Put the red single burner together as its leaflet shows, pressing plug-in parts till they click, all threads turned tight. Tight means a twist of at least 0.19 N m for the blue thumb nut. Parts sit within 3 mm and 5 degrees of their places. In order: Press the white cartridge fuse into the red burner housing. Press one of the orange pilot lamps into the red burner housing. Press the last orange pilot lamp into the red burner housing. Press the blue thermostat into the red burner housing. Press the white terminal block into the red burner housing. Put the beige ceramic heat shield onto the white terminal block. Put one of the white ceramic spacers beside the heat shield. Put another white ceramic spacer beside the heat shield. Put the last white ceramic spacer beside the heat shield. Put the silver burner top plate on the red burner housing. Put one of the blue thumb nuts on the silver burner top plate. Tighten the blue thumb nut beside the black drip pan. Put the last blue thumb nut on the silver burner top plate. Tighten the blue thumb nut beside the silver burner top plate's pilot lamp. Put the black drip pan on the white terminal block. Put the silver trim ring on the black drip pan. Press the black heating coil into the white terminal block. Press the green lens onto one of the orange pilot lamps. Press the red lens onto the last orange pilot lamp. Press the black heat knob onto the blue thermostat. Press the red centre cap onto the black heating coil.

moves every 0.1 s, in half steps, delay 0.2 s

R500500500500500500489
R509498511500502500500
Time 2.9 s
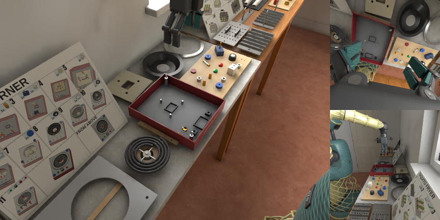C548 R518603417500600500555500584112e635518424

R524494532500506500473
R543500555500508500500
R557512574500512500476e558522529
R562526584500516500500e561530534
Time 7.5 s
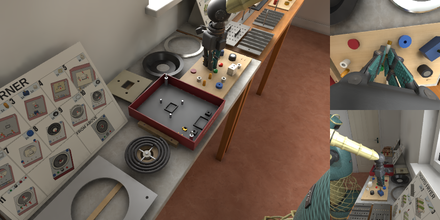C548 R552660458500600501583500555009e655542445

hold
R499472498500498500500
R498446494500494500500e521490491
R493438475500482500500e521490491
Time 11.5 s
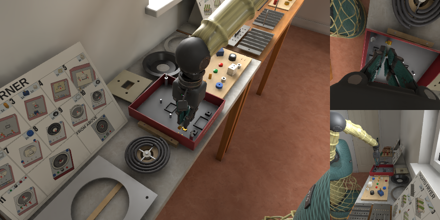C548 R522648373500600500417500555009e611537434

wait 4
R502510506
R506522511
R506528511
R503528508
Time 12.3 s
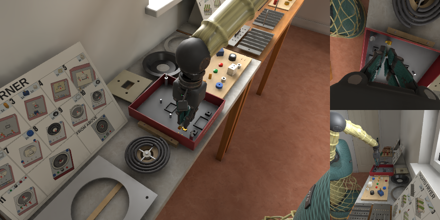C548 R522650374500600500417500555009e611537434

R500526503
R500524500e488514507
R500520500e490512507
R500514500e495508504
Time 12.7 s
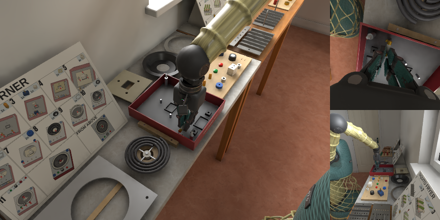C548 R523656375500600500417500555009e609539435

R500508500e497502500
R502504499500500500507
hold
hold
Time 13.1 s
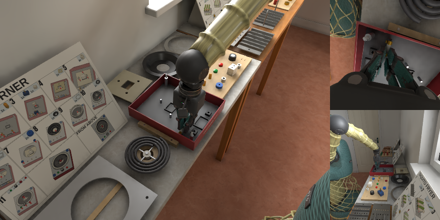C548 R523659375500600500417500555009e608541436

hold
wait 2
R500498500500500500492
hold
hold
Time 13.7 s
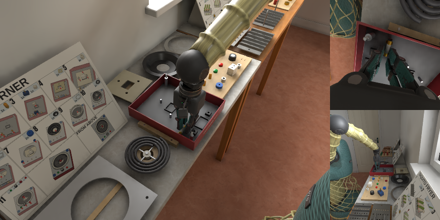C548 R523659375500600500417500555016e608541436

hold
hold
R499498498500498500497
R500496500
R501498502500500500500
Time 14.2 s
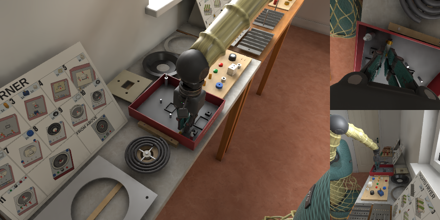C548 R523659375500600500417500555009e608541436

R501500502
R500502500
R500502500
R500502500
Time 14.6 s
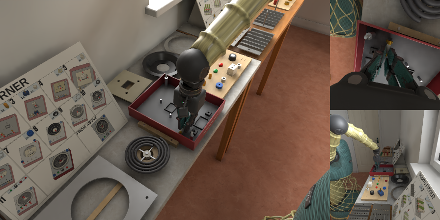C548 R523658375500600500416500555009e608541436

R500500500500500500507
hold
hold
hold
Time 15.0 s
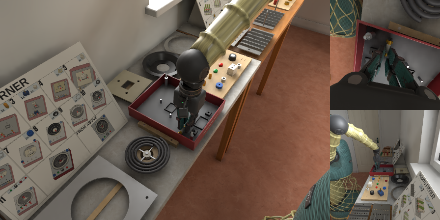C548 R523659375500600500416500555016e608541436

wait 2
R499494498
R499490496
R490486480
R480488467
R482492473
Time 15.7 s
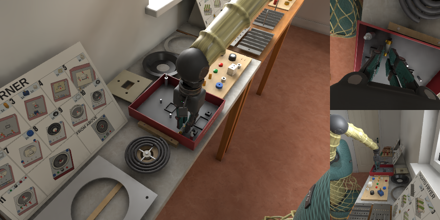C548 R523658375500600500416500555016e608540436

R493496488
hold
R501500502500500500484
hold
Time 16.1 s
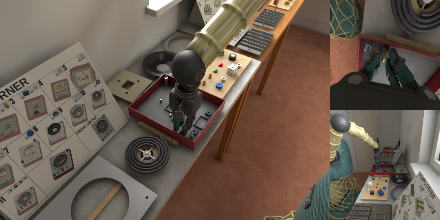C548 R520656370500600500416500555016e604538433

hold
hold
hold
R499504498
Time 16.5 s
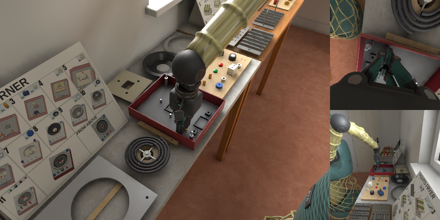C548 R520656371500600500416500555000e604538433

R499510498
R500512500e494510505
R500510500
R500512500
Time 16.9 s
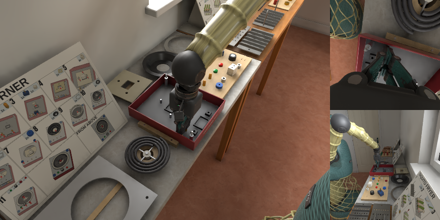C548 R520657370500600500416500555000e604539433

hold
R500508500
hold
R502498499
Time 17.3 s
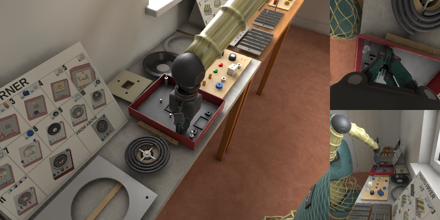C548 R520658370500600500416500555000e603540433

R502492499
R500492500
hold
hold
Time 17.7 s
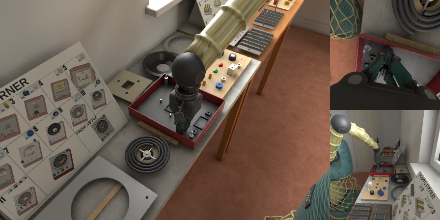C548 R520657370500600500416500555000e603539433

hold
R505474509500512500510
R509450521500524500508
R515448539500532500500e555482509
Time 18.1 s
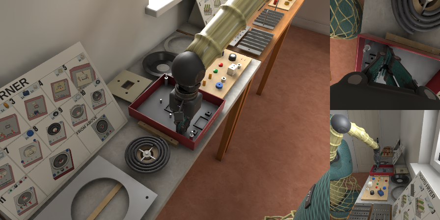C548 R520657371500600500417500556000e604539433

R517464552500536500500e559490515
R520478563500538500503e557494514
R522486561500538500505e553494513
R520492558502538499500e546496510
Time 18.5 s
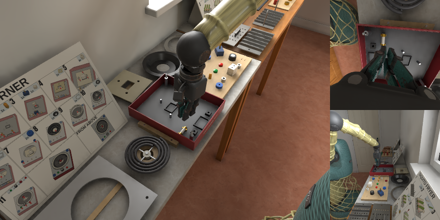C548 R523647380500600500433500574006e615535435

R520496558502538499500
R520500558502538499500
R520498555500538500504
R519500554500538500500e536500508
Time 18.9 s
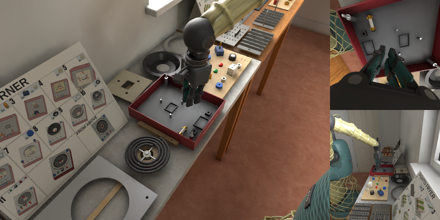C548 R528646393500600500457500590011e625535437

R517500555502538499503e535502509
R518500557502538499500
R517498555500538500500
R519498554500538500500
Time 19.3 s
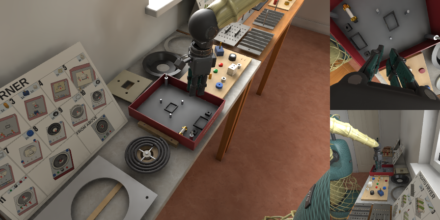C548 R532646405500600500484500599018e634535439

R520500555502538499505
R520500558502538499500e531502504
R519500561502538499500e530506507
R520500563502538499500e529504505
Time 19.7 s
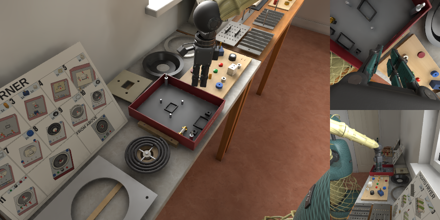C548 R536646418500600500513500599023e641534440

R522502564502538499500
R524504567500538500500
R524506567500534500500
R518508557502526499500e519508505
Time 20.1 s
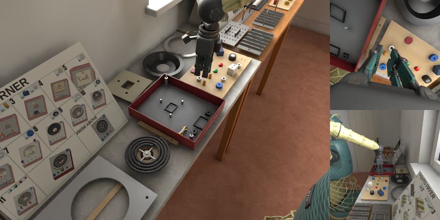C548 R541646431500600500540500592023e648536441

R512512539502516499500
R507512522502508499500
R503508510
R501504502
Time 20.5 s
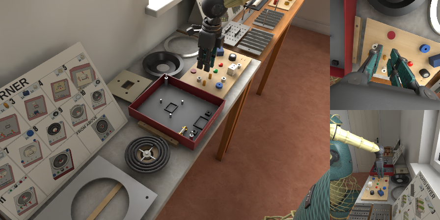C548 R544648442500600499555501583023e653538443

hold
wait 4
R499500498
hold
R499498498
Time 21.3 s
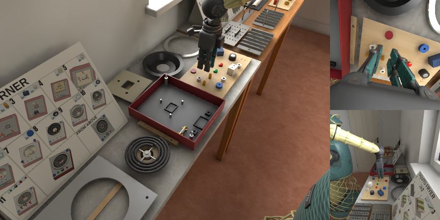C548 R545649443500600500556500583023e653538443

hold
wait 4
R510512493
R516526488
R513534490
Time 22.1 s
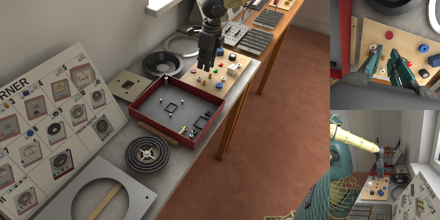C548 R545649443500600500556500583023e652538443

R505532494e495512509
R500526497
R500516500
R500508500
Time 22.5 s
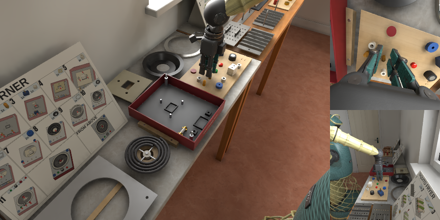C548 R547656441500600500555500583023e652539444

R499504498
hold
hold
R500500500500500500484
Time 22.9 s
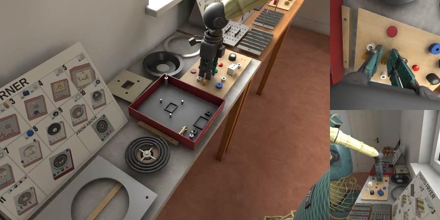C548 R547658441500600500555500583023e651540444

hold
hold
hold
hold
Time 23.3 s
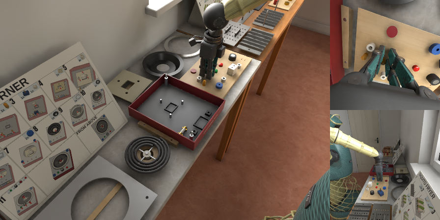C548 R547658441500600500555500583011e651540444

hold
R499472496
R497444487e520482487
R493432458e514472479
R488438429e496462472
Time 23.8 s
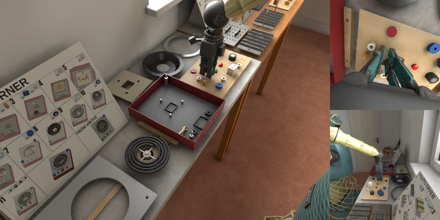C548 R547655441500600500556500583011e652539444

R481458406500498500500e477458467
R478478396500498500500e463462468
R480494392e454466470
R480502392e448466469
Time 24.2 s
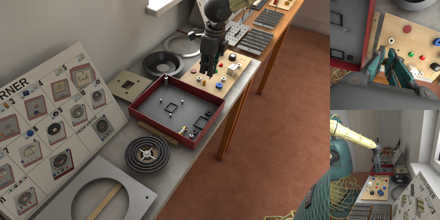C548 R544644425500600500555500584011e651532438

R481510396e444470470
R484516407e444478473
R489520433e454488480
R491522459e467496490
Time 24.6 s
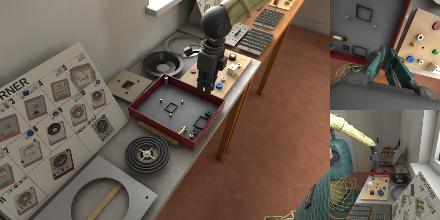C548 R540644403500600501555499584011e640524431

R495520481e482502499
R498514494e490504503
hold
hold
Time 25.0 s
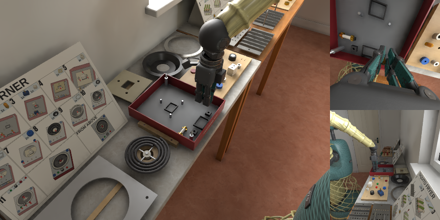C548 R538649395500600500555500584011e632522427

hold
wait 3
R506510495
R511520491
R511526491
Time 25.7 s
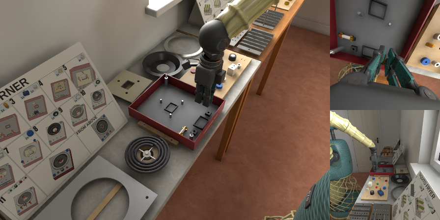C548 R538649395500600500555500584011e632522428

R509526495
R503522498
R500518500
R500516500e491506505
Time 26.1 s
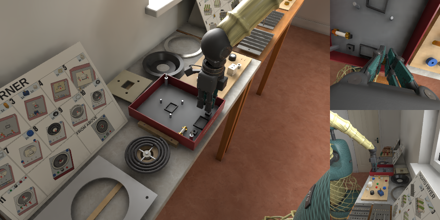C548 R540655394500600500555500584011e629522427

R500514500e492508506
R500514500e491504502
R500516500e490504500
Re492504499
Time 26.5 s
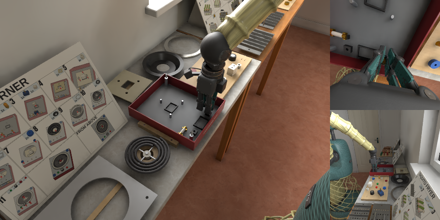C548 R540657394500600500555500584011e628523428

R500514500
R500506500
R500498500
R500496500
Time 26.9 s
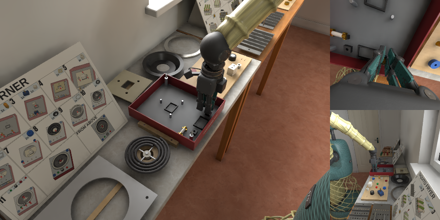C548 R540657394500600500555500584011e627524428

hold
hold
R500500500
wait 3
R500500500500500500510
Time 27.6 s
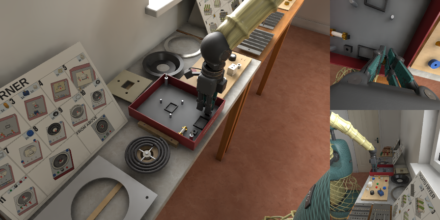C548 R540657394500600500555500584011e628523428

R500500500500500500507
hold
hold
hold
hold
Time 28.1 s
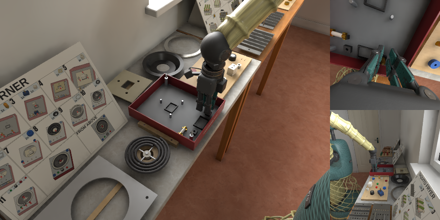C548 R540657394500600500555500584018e628523428

R500470500
R501444504e539488495
R505442536500494500503e557504514
R508460572500484500504e564524534
R508480600500478500500e564540544
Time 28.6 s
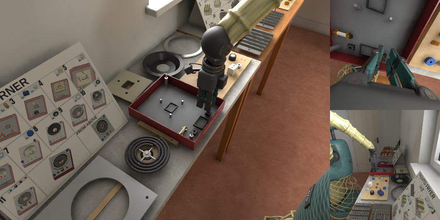C548 R540651394500600500555500584018e632522427

R509492604502476499500e554546544
R510502598502478499500e543544540
R507508588502480499500e533538533
R506512564502486499500e520528523
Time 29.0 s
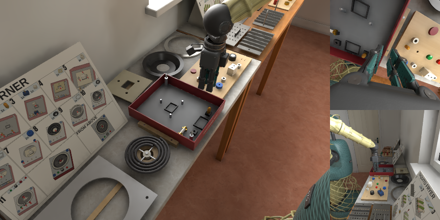C548 R542645413500600500542501591022e646529436

R505512542503492500500
R502510519
R500510507
hold
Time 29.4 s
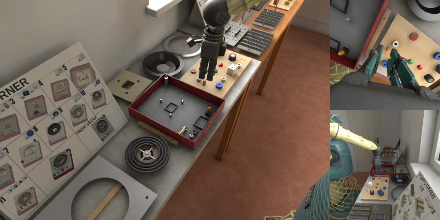C548 R544647428500600500533500595022e651536441

hold
hold
hold
hold
hold
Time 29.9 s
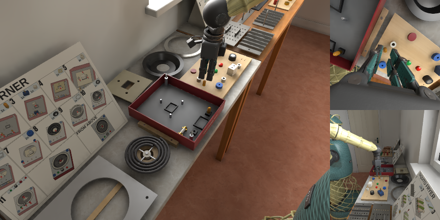C548 R544649429500600501532500595022e651536441

R509514495499498498500
R517528492
R514536495
R506534498
R500526497e493512510
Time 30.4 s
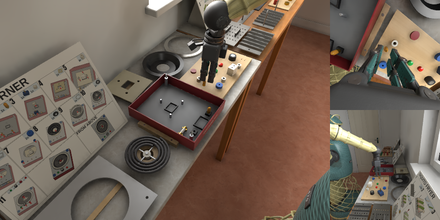C548 R546652428500600500532500595022e651537442

R499516498e497512510
R500510500e498506504
R500506500e498500501
hold
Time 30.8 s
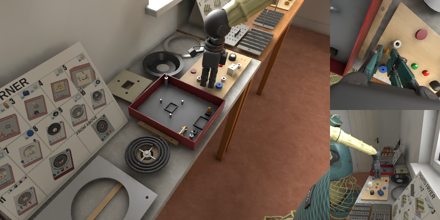C548 R546658428501600500531500595022e649539444

hold
hold
R499498498500500500485
hold
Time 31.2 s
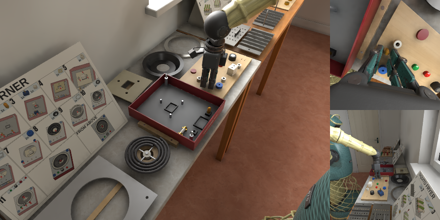C548 R547658428500600500531500595022e649539444

hold
R500500500
hold
hold
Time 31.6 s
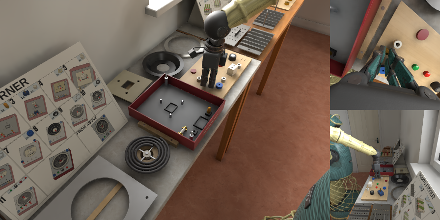C548 R546658428500600500531500595011e649539444

hold
R499474496500496500500
R498448491500492500500
R493438475500480500500
R490446460500470500500e507490492
R485464451500464500500e495496496
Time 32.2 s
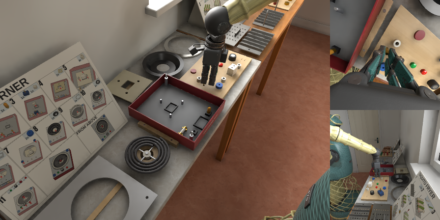C548 R546651427500600500527500596011e652537442

R484476447500464500500e485496497
R485486444500464500500
R485492444500462500500
R484494447498462501500
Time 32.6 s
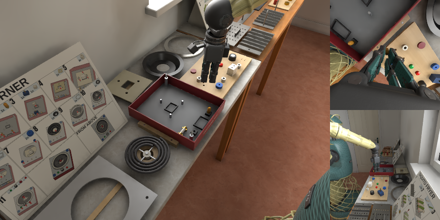C548 R543644417500600500505500600011e650535441

R485496448497464500500
R485500448497464500500e470504500
R484500447500464500500e468504502
R485500448500464500500
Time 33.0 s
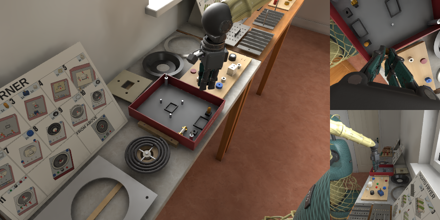C548 R540643404500600500474500596011e642534439

R485500448498464501500
R484500447498464501500
R484500447500464500500
R485502444500462500500e459502496
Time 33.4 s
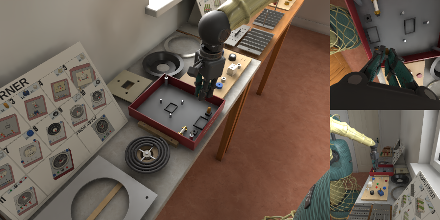C548 R537643395500600500452500588011e637534439

R483504442498462501500e456506496
R482510441498464501500e451504492
R482514441500466500500e447504487
R485518451500474500500
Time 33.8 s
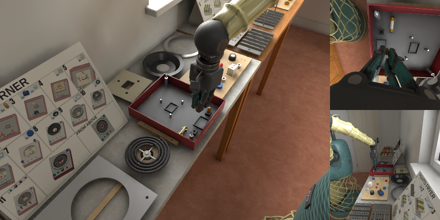C548 R534644383500600500429500571011e627534437

R490520467498484501500
R496518485
R498512494
R500506497500500500500
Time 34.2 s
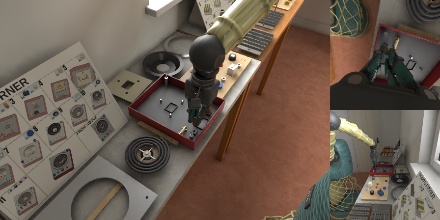C548 R530647372500600500417500556011e618534434

hold
hold
hold
hold
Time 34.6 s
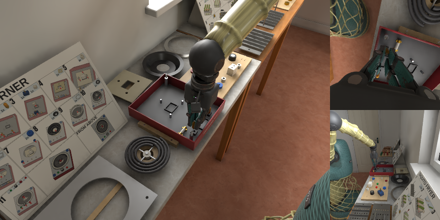C548 R530649372500600500417500555011e616535434

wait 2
R502510506
R506520511
R506526511
R505526506
R501522502
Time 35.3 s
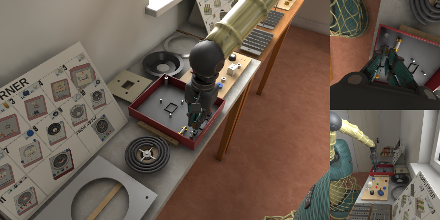C548 R531651373500600500417500555011e616535435

R500518500e489510506
R500516500
R500516500
R500514500
